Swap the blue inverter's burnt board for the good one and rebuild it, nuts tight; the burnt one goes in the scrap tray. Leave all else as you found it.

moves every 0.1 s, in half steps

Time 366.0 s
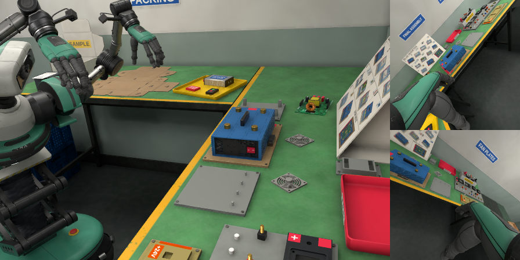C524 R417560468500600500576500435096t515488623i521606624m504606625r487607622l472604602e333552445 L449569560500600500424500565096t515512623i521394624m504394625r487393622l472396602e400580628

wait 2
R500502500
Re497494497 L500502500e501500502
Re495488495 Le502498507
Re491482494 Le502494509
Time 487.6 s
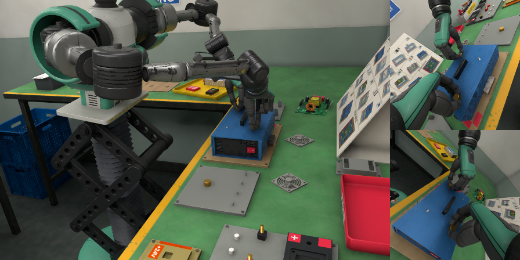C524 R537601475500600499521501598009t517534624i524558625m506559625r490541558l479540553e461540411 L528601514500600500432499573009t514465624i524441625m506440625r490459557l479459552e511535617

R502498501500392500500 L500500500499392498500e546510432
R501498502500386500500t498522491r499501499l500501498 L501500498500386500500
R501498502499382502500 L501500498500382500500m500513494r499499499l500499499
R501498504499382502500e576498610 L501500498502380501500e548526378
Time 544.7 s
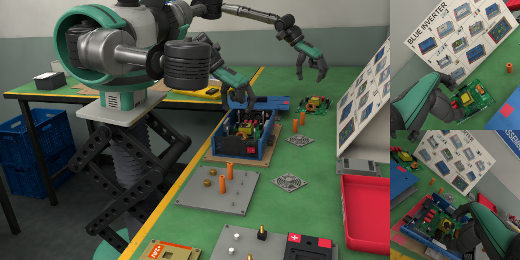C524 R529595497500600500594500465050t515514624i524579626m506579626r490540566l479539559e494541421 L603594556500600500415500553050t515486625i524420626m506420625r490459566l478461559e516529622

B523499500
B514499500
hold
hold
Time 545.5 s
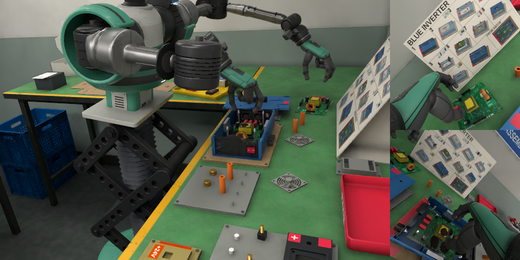C524 R533595495500600500594499465050t515514624i524579626m506579626r490540566l479539559e500541419 L607594554500600500415500553050t515486625i524420626m506420625r490459566l478461559e522529620

hold
hold
R498512501 L499514502
R500528500 L499532504
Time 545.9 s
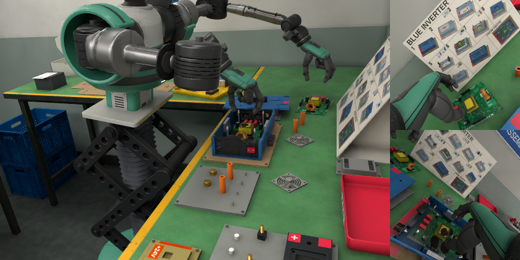C524 R532597495500600500594499465050t515514624i524579626m506579626r490540566l479539559e500541419 L607596554500600500415500553050t515486625i524420626m506420625r490459566l478461559e522529620

R502540501 L501550504500498500500
R502544501 L500552506
R500542500 L500552506
R498540499 L499548504500498500500
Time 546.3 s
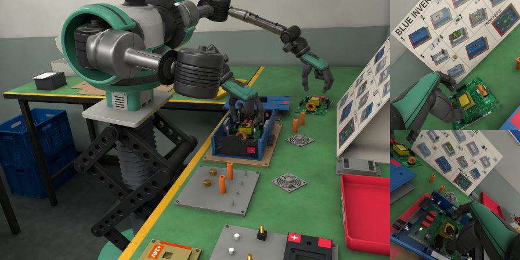C524 R533605495500600500594500465050t515514624i524579626m506579626r490540566l479539559e500546419 L607606555500600500414500552050t515486625i524420626m506420625r490459566l478461559e523531619

R498536499e501512504 L499544502
R500532500e501508504 L500542500
R500518500 L500538500
L500530500
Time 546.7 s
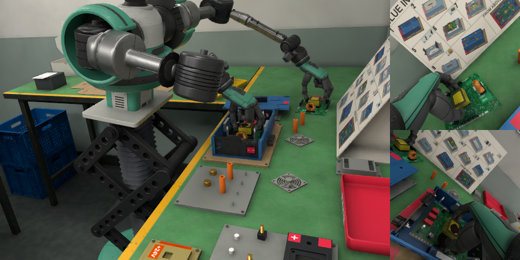C524 R533610495501600500594499465050t515514624i524579626m506579626r490540566l479539559e500548420 L607615555500600500414500551050t515486625i524420626m506420625r490459566l478461559e525533617

L498520499
L500506500
R500500500 L500500500
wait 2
Rt500505500i500494500m500494500 Lt500495500i500505500m500505500
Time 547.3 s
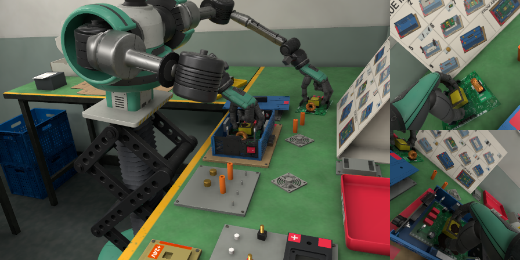C524 R533611495501600500594499465050t515514624i524579626m506579626r490540566l479539559e500548420 L607616555500600500414500551050t515486625i524421626m506421625r490459566l478461559e526533616

hold
Rt500505500i500494500m500494500 Lt500495500i500506500m500505500
Rt500504500i500499500m500494500 Lt500495500i500506500m500505500
Rt500504500m500499500 Lt500495500i500506500m500505500
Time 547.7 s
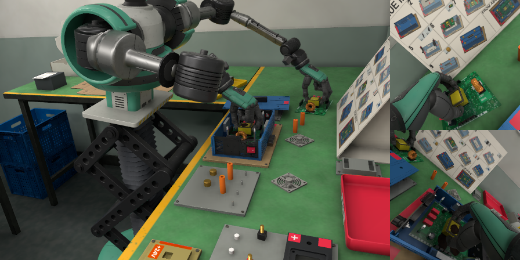C524 R533611495501600500594499465038t516520625i524574626m506573626r490540566l479539559e500548420 L607616555500600500414500551038t515480625i524428626m506427626r490459566l478461559e526533616

Rt499504500m500499499 Lt500500499i500501500m500502500
Rt500509498i499493498m500493497r500500499l500500499 Lt501489498i499505499m500504499r500500499l501500499
Rt501519495i499487497m500487496r500500497l500500497 Lt502477494i498510497m500509497r500500497l501500497
Rt502527491i498484496m499483494 Lt503470491i498515496m500513495
Rr500500497l501500497 Lr500500497l501500497
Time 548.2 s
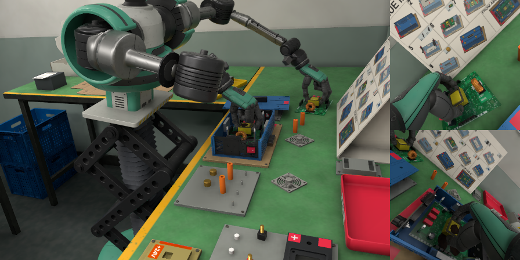C524 R533611495500600500594499465035t515522624i524572625m507572625r490540563l479539557e500548420 L607616555500600500414500551034t515478624i523429625m506428625r490459563l479461557e526533616

Rt502527492i498485497r500500497 L500498500t503471491i499516496m500514495r500500497
Rt503527492r500500497l501500498 Ll500500498
Rm500484495r500500497l500500498 Lr500500497l500500498
hold
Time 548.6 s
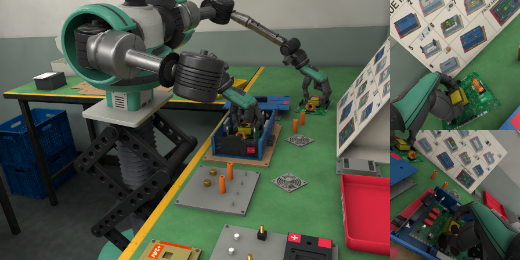C524 R533611495501600500594499465034t515522624i524571626m506572625r490540559l479540554e500548420 L607616555500600500414500551034t515478624i524429625m507429625r490460559l479461554e526533616

Rr500501497l500500498 Lr500499497l500499498
hold
hold
Rr499501499l500501499 Lr499499499l500499499
hold
hold
Rr500501499l500501499 Lr500499499l501502502
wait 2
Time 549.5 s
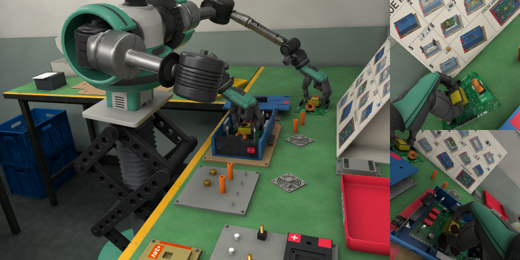C524 R533611495501600500594499465034t515522624i524571626m507571626r490542556l478541551e500548420 L607616555500600500414500551034t515478624i525429625m507428625r490457556l479461553e526533616

Ll501501501
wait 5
R498486499 L498486499
R498474501 L498472499
R498464501 L501458498
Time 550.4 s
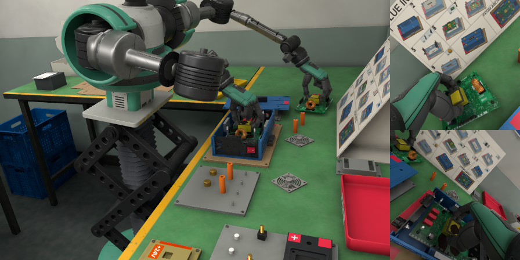C524 R533608495501600500594499465034t515522624i524571626m507571626r490542556l478541551e500547420 L607613555500600500414500551034t515478624i525429625m507428625r490457556l479462554e525533617

R498462501 L498448499
R498460499 L498438499
R498458499 L498430499
R498458499 L497424497
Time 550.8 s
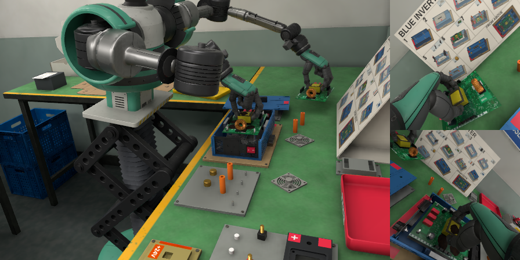C524 R533600495501600500594499465034t515522624i524571626m507571626r490542556l478541551e500544419 L607601555500600500414500551034t515478624i525429625m507428625r490457556l479462554e523531619

R498460501e502478499 L491424494
R498454501e504474501 L481434485500498500500
R499448496 L469448477
R514452471 L456468465500498500500
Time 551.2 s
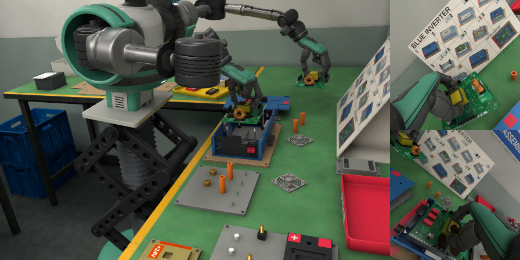C524 R533591495501600500594499465034t516522624i524571626m507571626r490542556l478541551e500540419 L603589552501600500414500550034t515478624i525429625m507428625r490457556l479462554e520530621

R530462442 L446480456500496500500
R543478416 L439492450
R549490404 L438496448500496500500
R553496398e436490437 L438498448500496500500
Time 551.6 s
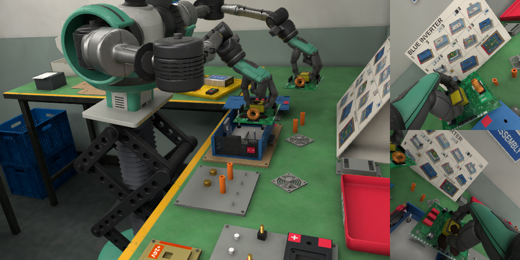C524 R542587478500600500594500465034t516522624i524571626m507571626r490542556l478541551e491537407 L591588542501600501412501548034t515478624i525429625m507428625r490457556l479462554e518530623

R552498400e438490446 L439498448499496502500
R552498400e444492456 L439500450499496502500
R550498400500498500500e446496462 L437500450500496500500
R550498400e453498468 L437500450500496500500
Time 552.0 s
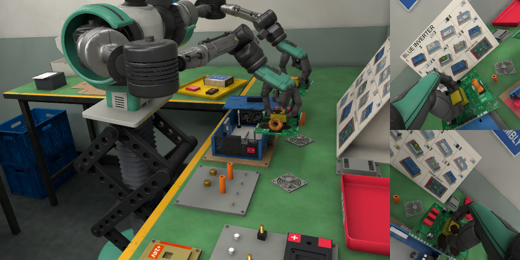C524 R553587458500600500594500466034t516522624i524571626m507571626r490542556l478541551e480536398 L578588532501600501411500545034t515478624i525429625m507428625r490457556l479462554e520530621

R552496400e461498477 L439498448500496500500
R552498400e466500480 L437502450499496502500
R552496400e475498487 L439498450500496500500
R552498400e482500491 L437500450500496500500e534482468
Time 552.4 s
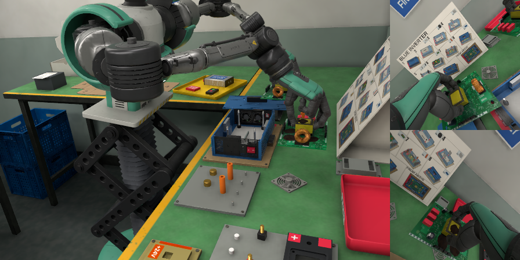C524 R564587438500600500594500466034t516522624i524571626m507571626r490542556l478541551e473535394 L566588522501600501409500542034t515478624i525429625m507428625r490457556l479462554e525527617

R552498400501498498500e489500495 L437500450500496500500e537480462
R552496400 L437498450e537478456
R550498400 L439498450499496502500e539480448
R552496402 L439498450e542480439
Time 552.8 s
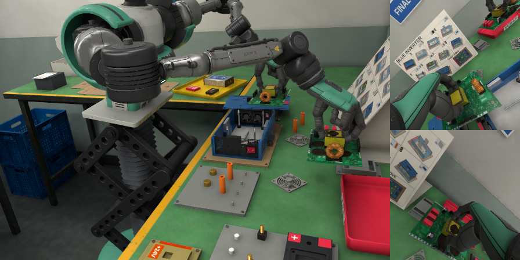C524 R575587418500600500594500467034t516522624i524571626m507571626r490542556l478541551e471536393 L553588512500600500408500540034t515478624i525429625m507428625r490457556l479462554e533523608

R552498402498500499500 L439500450500496500500
R552496402 L437498450500496500500
R551500404 L437500450498496499500
R548508409501498498500 L440502453500496500500
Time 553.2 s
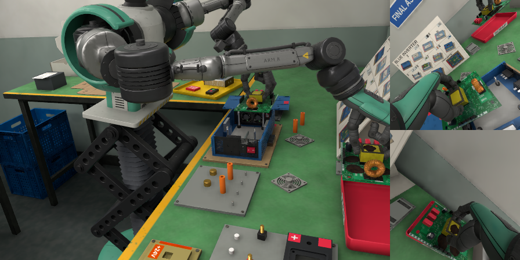C524 R585587398500600500594500467034t516522624i524571626m507571626r490542556l478541551e476537396 L541588502501600500407501537034t515478624i525429625m507429625r490457556l479462554e541520594

R542522422 L446504456500496500500e528490419
R526542451 L454508463e521492429
R512558478 L464514472499498502500
R502558499 L478518484
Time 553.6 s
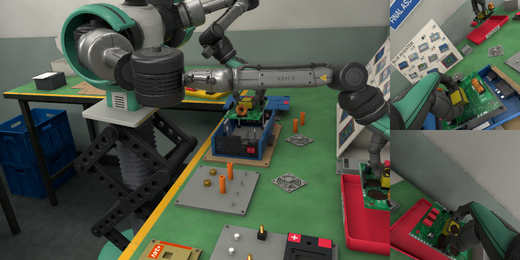C524 R590596389500600500595500468034t516522624i524571626m507571626r490542556l478541551e482540400 L532591495500600500406500535034t515478624i525429625m507429625r490457556l479462554e546519579

R501544502 L488522492
R501522504i499486496m499486495r500501500 L496514499
hold
hold
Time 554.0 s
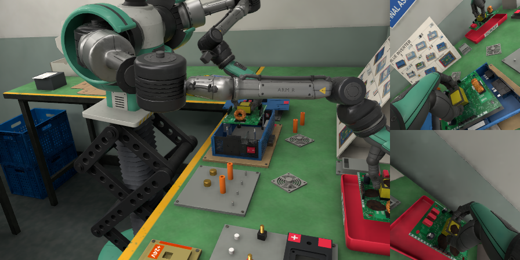C524 R590601389501600500595499468034t516522624i524571625m506571625r490543556l478541551e482543400 L532593495500600500406500535034t515478624i525429625m507429625r490457556l479462554e547521576

hold
hold
hold
L500500500
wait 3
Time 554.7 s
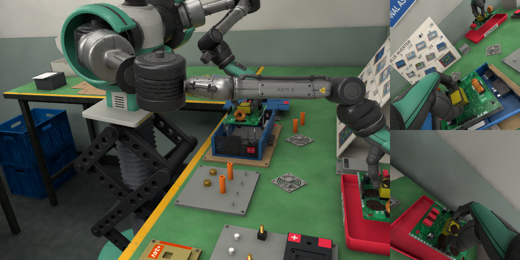C524 R590601389501600500595499468034t516522624i524571625m506571625r490543556l478541551e482543400 L532594495500600500406500535034t515478624i525429625m507429625r490457556l479462554e547521576

R500510508498500499500 L502506501
R502524515 L502514501
R503536519498498499500 L502518501501498502500
R502540515498498499500e507510506 L502516501
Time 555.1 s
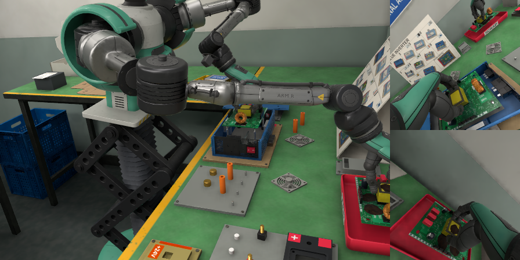C524 R591606392501600499595499468034t516522624i524571625m506571625r490543556l478541551e483545401 L532596495499600501406499534034t515478624i525429625m507429625r490457556l479462554e547523576

R500544508e507510506 L502512501
R499544502498500499500 L500510500
R500536500 L498508499
R500524500 L500508500
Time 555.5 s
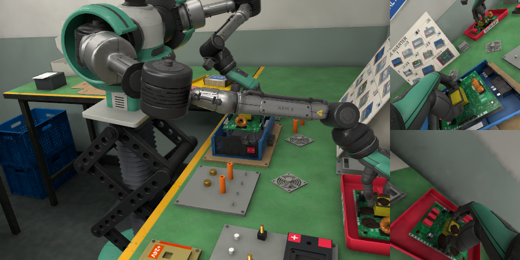C524 R591614392501600498595499468034t516522624i524571625m506571625r490543556l478541551e484548402 L532599494499600501406498534034t515478624i525429625m507429625r490457556l479462554e548524575

R500510500
hold
R498500501 L498498501
hold
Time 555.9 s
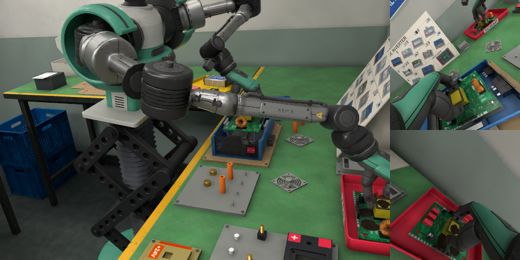C524 R591615392501600498595498469034t516522624i524571625m506571626r490543556l478541551e484548403 L532599495499600501406498534034t515478624i525429625m507429625r490457556l479462554e548524575

hold
hold
L500510500e501498496
L500520500
L500530500
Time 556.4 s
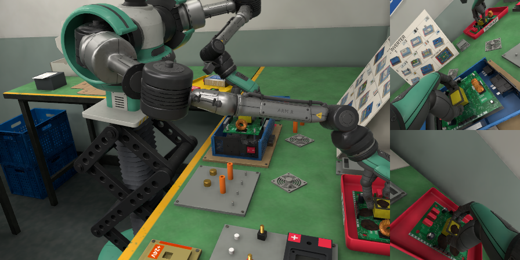C524 R591615392501600498595498468034t516522624i524571625m506571626r490543556l478541551e484548403 L532602494499600501406498534034t515478624i525429625m507429625r490457556l479462554e548525575

L500532500
L500534500
L500532500
L498528501
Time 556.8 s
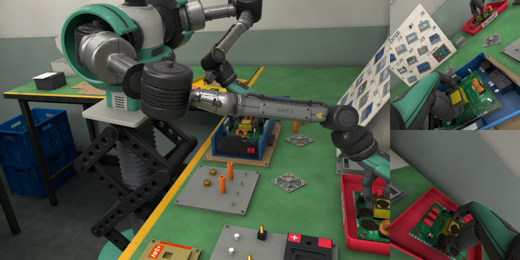C524 R591615392501600498595498468034t516522624i524571625m506571626r490543556l478541551e484548403 L532609494499600501406498534034t515478624i525429625m507429625r490457556l479462554e549529573

L498522501
L500512500
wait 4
Rt501515497i499493499m500493498 Lt501485497i499508499m500507498
Rt501500500i500499500m500499500 Lt500501500i500501500m500501500
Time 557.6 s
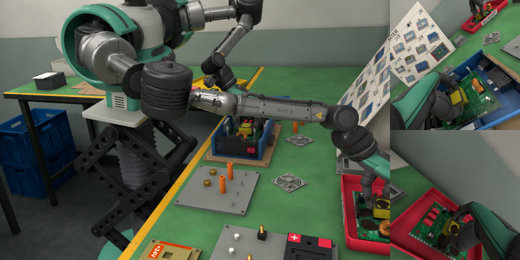C524 R591615392501600498595498468035t516522624i524571625m506571626r490543556l478541551e484548403 L532611494499600501406498534034t515478624i525429626m507428625r490457556l479462554e549531572

Rt500499500i500501500m500501500 Li500499500m500499500
Rt500499500i500502500m500501500 Lt500501500i500498500m500498500
Rt500499500i500502500m500502500 Lt500501500i500498500m500498500
Rt500498500i500503500m500503500 Lt500502500i500497500m500497500
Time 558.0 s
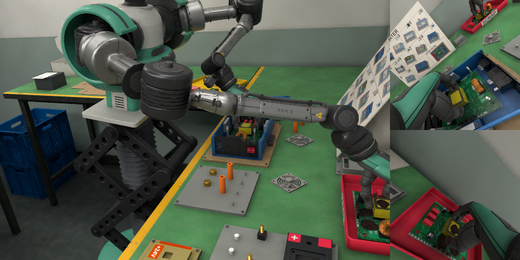C524 R591615392501600498595498468040t516519624i524574626m506574626r490543556l478541551e484548403 L532611494499600501406498534040t515481625i525426626m507426625r490457556l479462554e549531572

Rt500493500i500506500m500507500r500498503l500500502 Lt500507500i500494500m500493500r500501502l500500502
Rt499495500r500497504l500499503 Lt500505500i499495500m499495500r500503504l500500503
Rr500498506l501498506 Lr500502506
Rm500500499 Lr500500504
